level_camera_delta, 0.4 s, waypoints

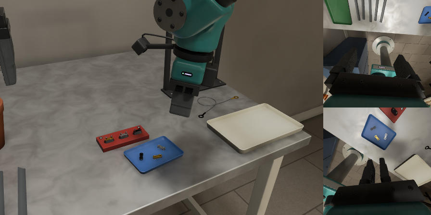R 50 280 483, -11 99 -1, 21 3 98, 15. L -209 132 274, 0 100 0, 92 0 40, 94. Camera 423, 2 51 86, 100 -4 0

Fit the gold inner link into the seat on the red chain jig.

R451557505502444507500 L500500500
